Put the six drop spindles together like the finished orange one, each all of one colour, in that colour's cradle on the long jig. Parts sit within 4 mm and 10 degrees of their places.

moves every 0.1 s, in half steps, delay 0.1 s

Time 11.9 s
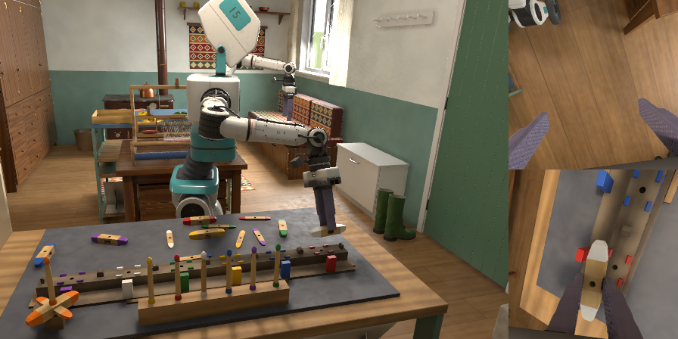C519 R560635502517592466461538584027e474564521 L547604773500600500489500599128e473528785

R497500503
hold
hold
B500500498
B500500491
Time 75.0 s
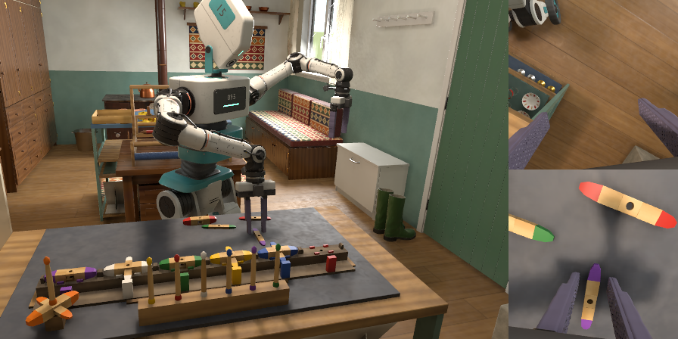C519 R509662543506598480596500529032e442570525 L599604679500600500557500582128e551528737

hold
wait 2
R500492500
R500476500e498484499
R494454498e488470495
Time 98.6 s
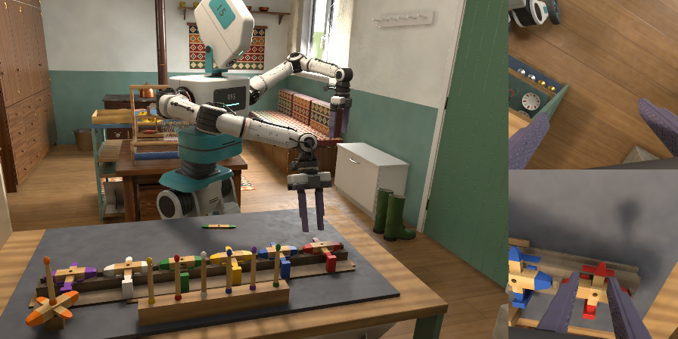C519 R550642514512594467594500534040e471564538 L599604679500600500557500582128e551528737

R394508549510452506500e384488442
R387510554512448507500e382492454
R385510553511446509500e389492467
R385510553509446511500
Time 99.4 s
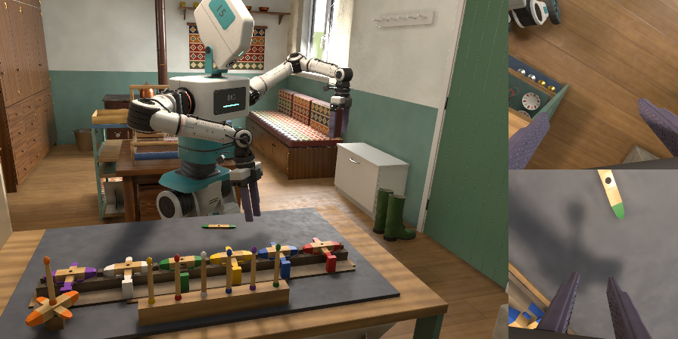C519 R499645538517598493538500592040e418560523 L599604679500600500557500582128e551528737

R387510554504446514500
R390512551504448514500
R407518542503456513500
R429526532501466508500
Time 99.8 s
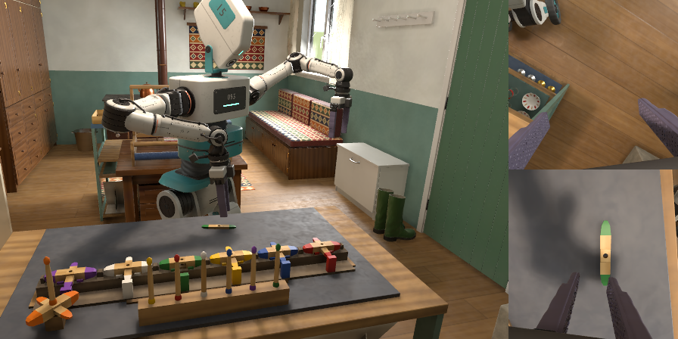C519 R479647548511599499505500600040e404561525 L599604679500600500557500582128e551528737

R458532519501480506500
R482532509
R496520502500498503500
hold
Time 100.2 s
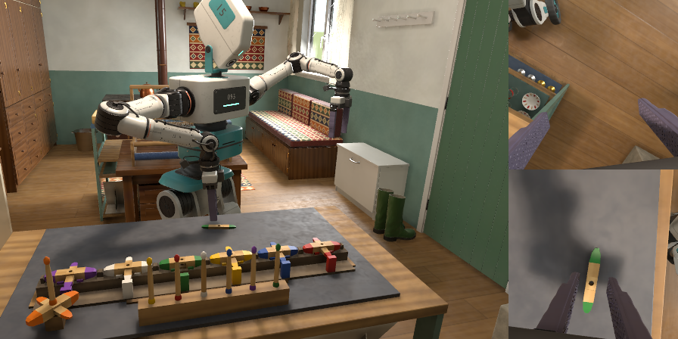C519 R471653552507600501493500600040e399564527 L599604679500600500557500582128e551528737

hold
hold
R494506498
R487516497
R483528496500502500500
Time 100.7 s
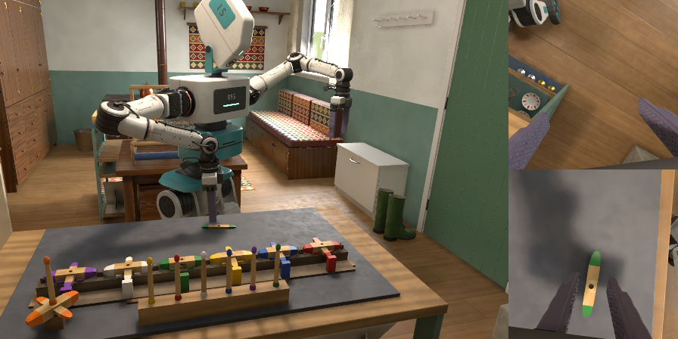C519 R470655552507600501492500600040e399564527 L599604679500600500557500582128e551528737

R483534496
R490532497
R496524499
R499512502
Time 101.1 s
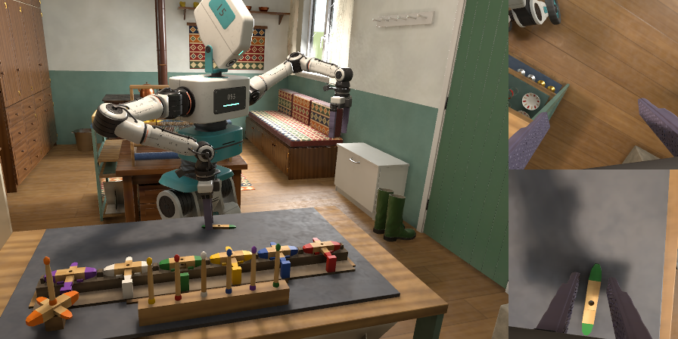C519 R467662551507600501493500600040e397566527 L599604679500600500557500582128e551528737

hold
hold
hold
R500500500500500500460
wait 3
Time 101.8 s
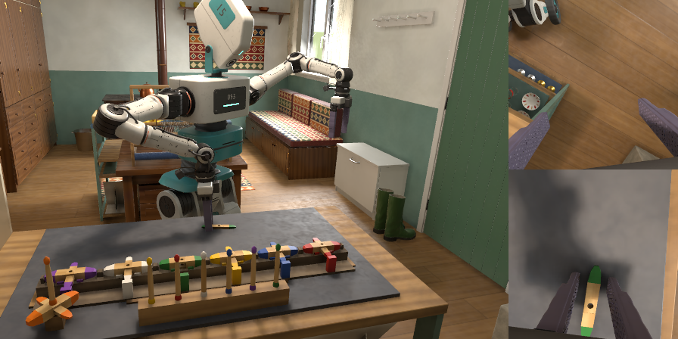C519 R467662551507600500493500600040e397566527 L599604679500600500557500582128e551528737

hold
hold
hold
hold
R501490498
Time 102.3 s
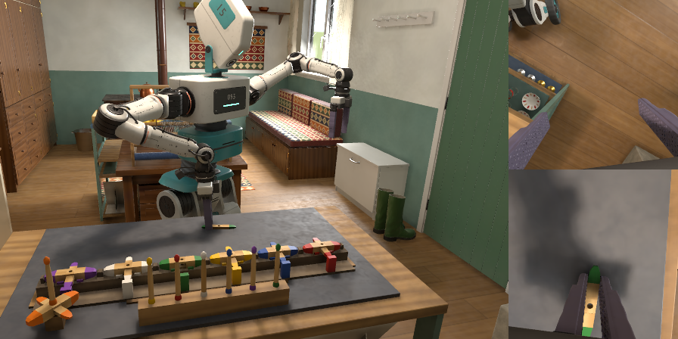C519 R467662551507600501493500600017e397566527 L599604679500600500557500582128e551528737

R501476498
R500458497500502500500
R495440493500508500500
R491442479500518500500
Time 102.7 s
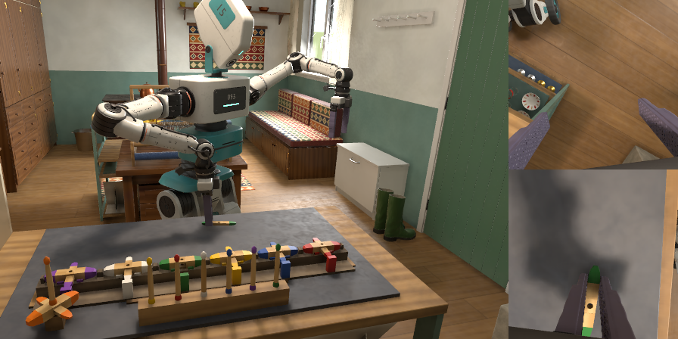C519 R467657551507600500494500600017e395565528 L599604679500600500557500582128e551528737

R484466466500532500500
R480488449500546500500
R473498436500556500500
R471502429500562500500
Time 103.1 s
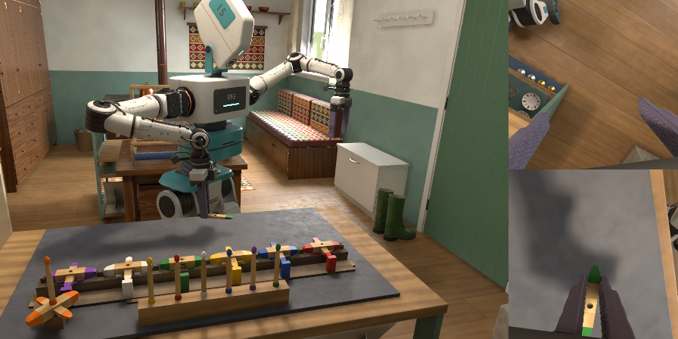C519 R464649543507600499517500599017e387564532 L599604679500600500557500582128e551528737

R469504427500564500500
R469504427499564502500
R469502427499564502500
R471502429500564500500
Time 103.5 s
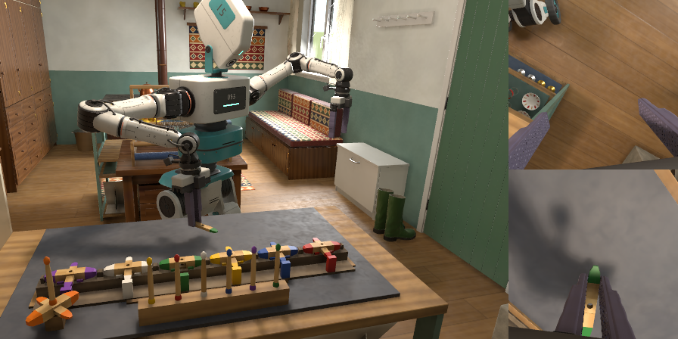C519 R457649528506600496561500579017e381564536 L599604679500600500557500582128e551528737

R471504429500564500500
R473504433499558502500
R478504442499548502500
R487504453498532499500
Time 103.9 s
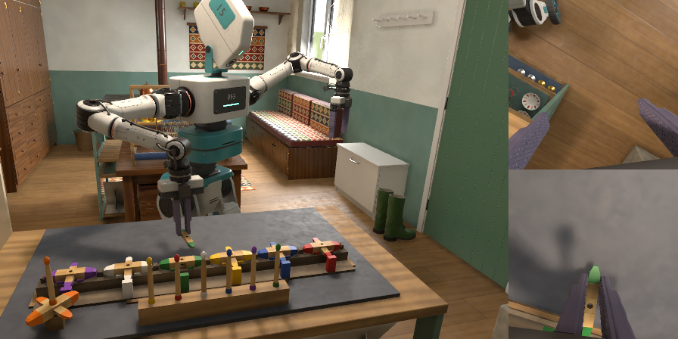C519 R450650511502600494592500538017e379564537 L599604679500600500557500582128e551528737

R498508462498516499500
R503508474499506502500
hold
hold
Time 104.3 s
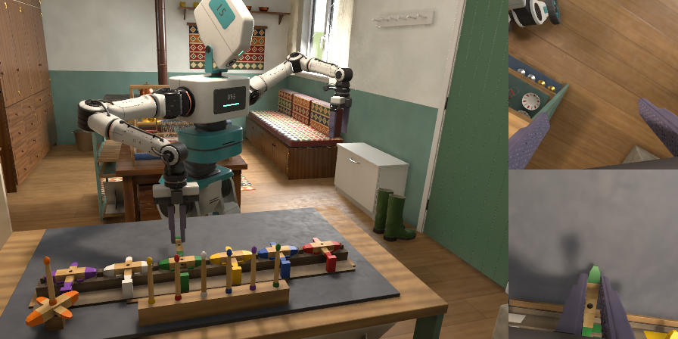C519 R450652504502600493596500527017e381564536 L599604679500600500557500582128e551528737

R500500500
hold
hold
hold
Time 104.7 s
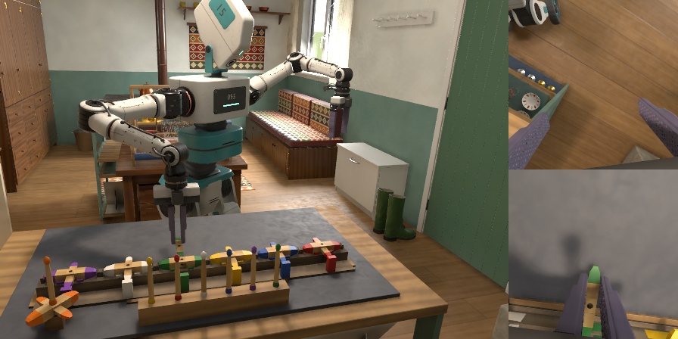C519 R450652503502600493596500527017e381564535 L599604679500600500557500582128e551528737

hold
hold
R499500502
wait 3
R505502488
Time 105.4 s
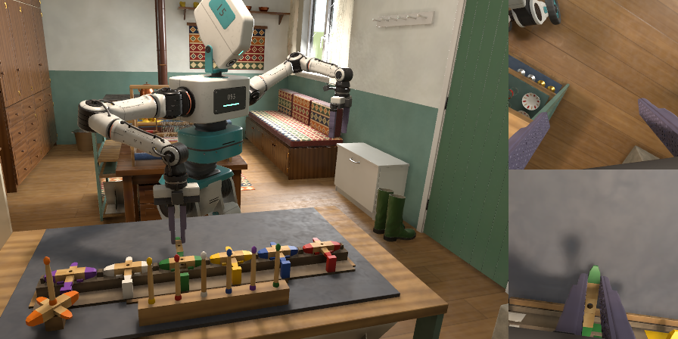C519 R450652504502600493596500527017e381564535 L599604679500600500557500582128e551528737

R508500475501502498500
R512500463
R513500456
R514500452
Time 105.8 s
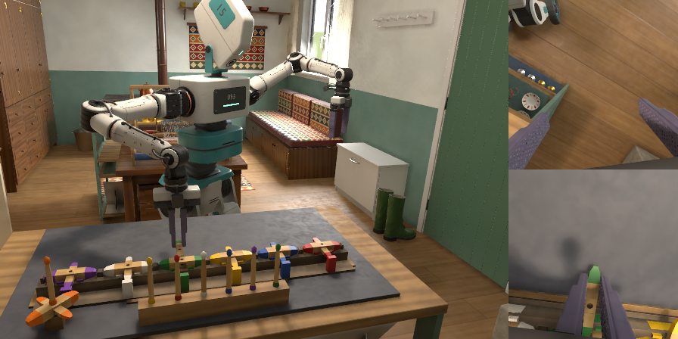C519 R452652496502600494596500526017e386564533 L599604679500600500557500582128e551528737

R514500452
R513500453
R513498456
R510498466
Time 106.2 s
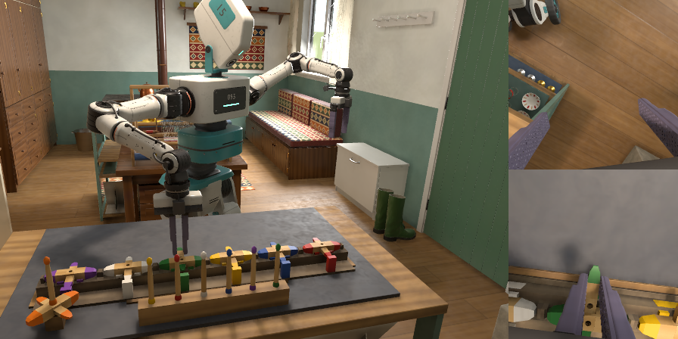C519 R454652487502600494596499526017e391564530 L599604679500600500557500582128e551528737

R506500477
hold
R500500497
hold
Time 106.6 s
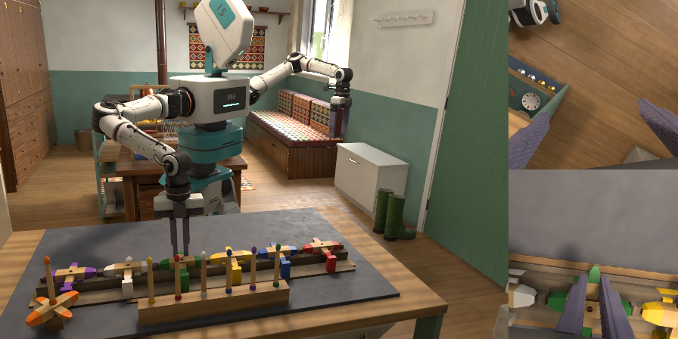C519 R456652483502600494596500527017e394565528 L599604679500600500557500582128e551528737

hold
R500500500500500500521
hold
hold
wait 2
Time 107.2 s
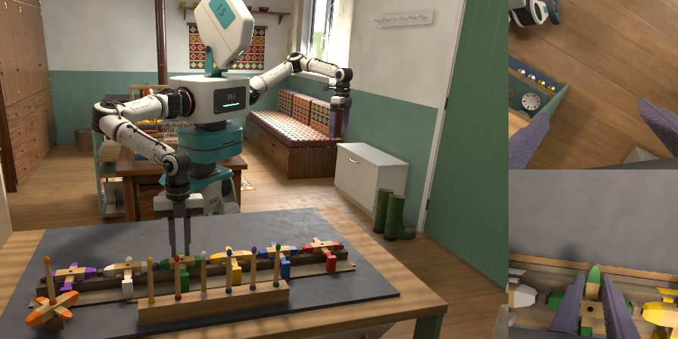C519 R455652483502600494596500527038e394565529 L599604679500600500557500582128e551528737

hold
R500498500
R499484504
R497470503
R495458493496502499500
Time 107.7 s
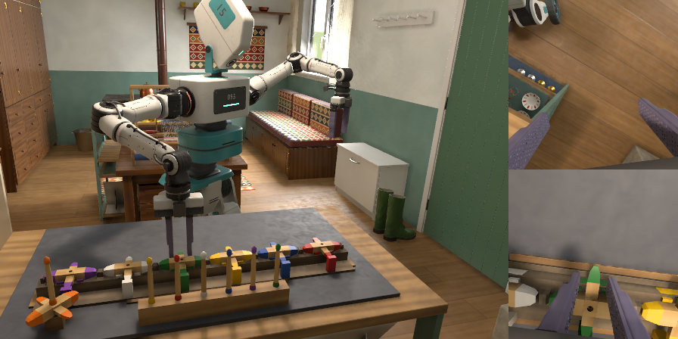C519 R455650483502600494596500526038e394564529 L599604679500600500557500582128e551528737

R491454477488504498500
R485464443478510495500
R479476410470514493500
R475482390464518493500
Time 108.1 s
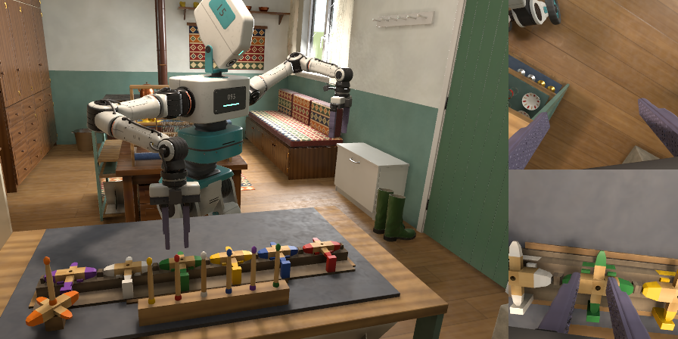C519 R453642477504599484597500523038e390563530 L599604679500600500557500582128e551528737

R475480383461518494500
R481482385463516495500
R488488396469512497500
R497496422480508499500
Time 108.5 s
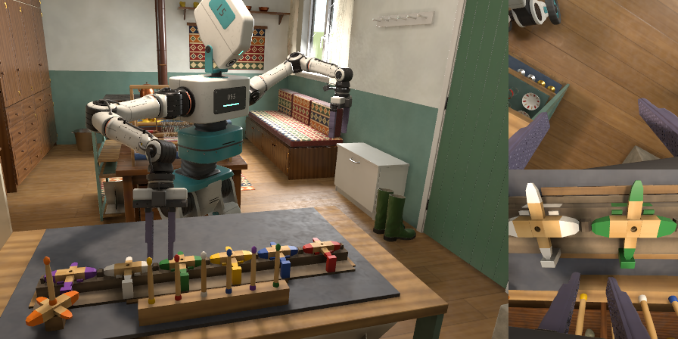C519 R448637450504590456600500509038e391564530 L599604679500600500557500582128e551528737

R506500453
R505500478
hold
hold
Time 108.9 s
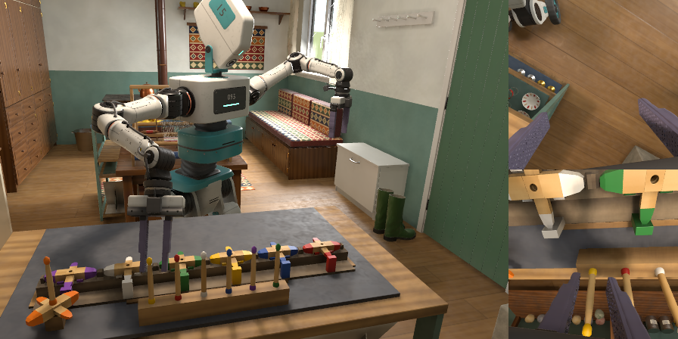C519 R448637441503587451600500507038e395564528 L599604679500600500557500582128e551528737

R501504490e508492496 Le500500500
R502506478
R504508464
R503512459
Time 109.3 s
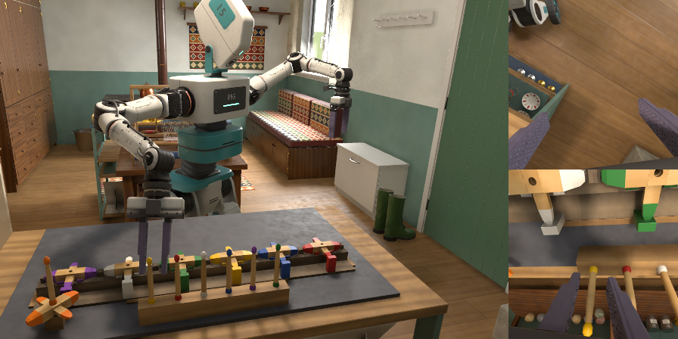C519 R448637439503587450600500507038e397563527 L599604679500600500557500582128e551528737

R502508463
R502504473
hold
R501500496
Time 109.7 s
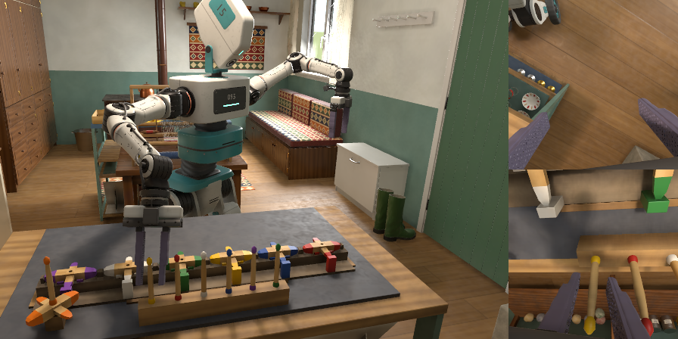C519 R449639431503587451600500507038e405565525 L599604679500600500557500582128e551528737

hold
hold
R502500501498500499462
hold
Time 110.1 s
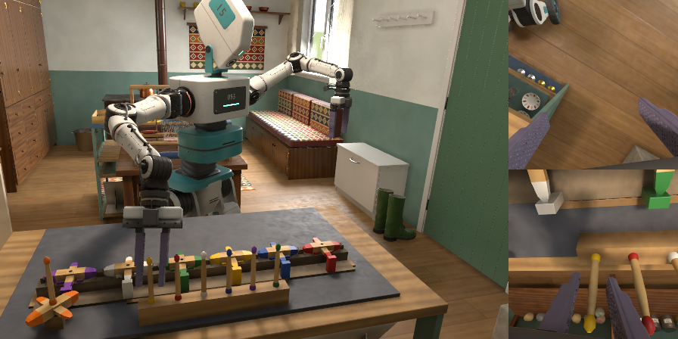C519 R449639430503587450600500507038e406565525 L599604679500600500557500582128e551528737

hold
hold
hold
hold
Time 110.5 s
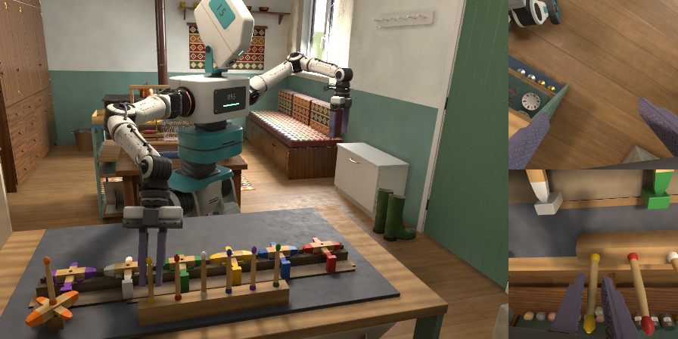C519 R449639431504586450600500507011e405565525 L599604679500600500557500582128e551528737

R500498500
R500484500
R500464500
R500442500
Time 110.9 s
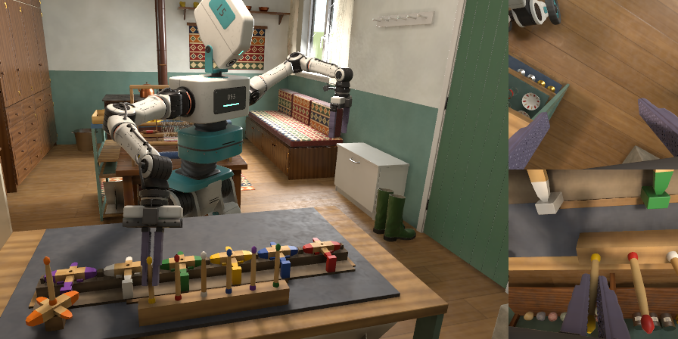C519 R449637431504586450600500507011e404564525 L599604679500600500557500582128e551528737

R497430503
R493438518
R490454536
R491476563
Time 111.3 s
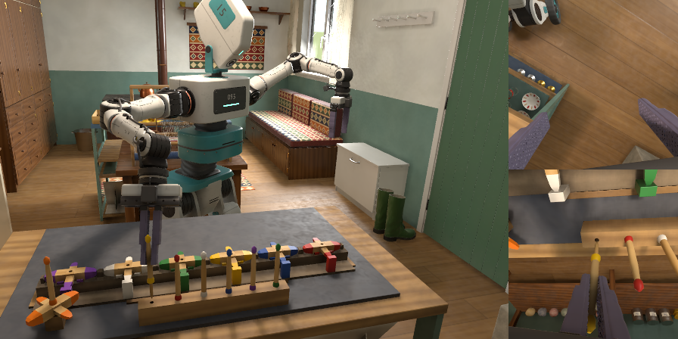C519 R448624433504586450600499507011e398561527 L599604679500600500557500582128e551528737

R502492582502498501500
R537500578502496501500
R578502563502494501500
R608504551502492501500
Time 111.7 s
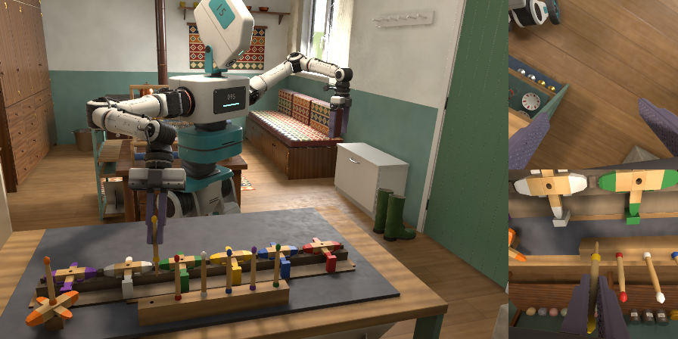C519 R450621447504586449600500508011e390562530 L599604679500600500557500582128e551528737

R622504547503490500500e566486477
R625502547501490498500e575484476
R623498546500490500500e579486480
R605502552500490500500
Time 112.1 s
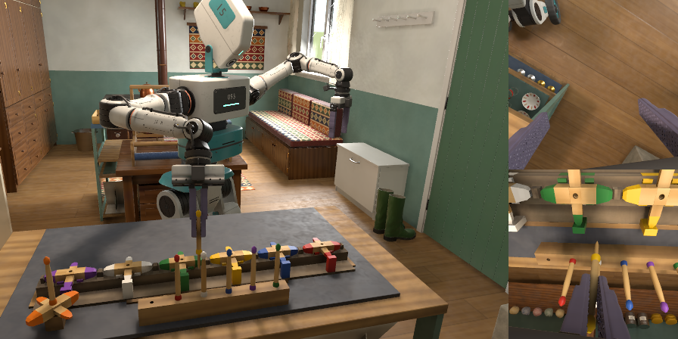C519 R476622458507587450599500515011e404560525 L599604679500600500557500582128e551528737

R582502558501492498500
R541504573
R505502585500498500500
R485502571
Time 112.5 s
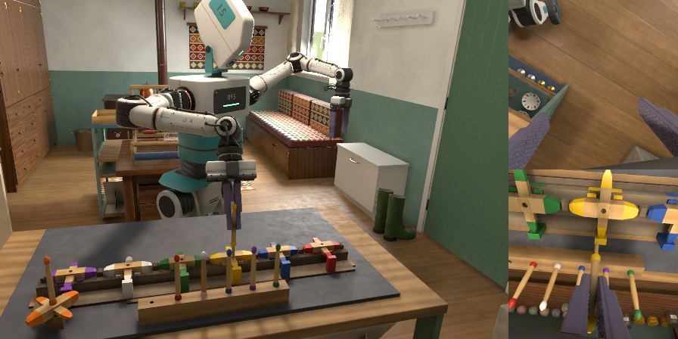C519 R494622471510587451598500520011e414559523 L599604679500600500557500582128e551528737

R487502547
R494502523
R496502507
hold
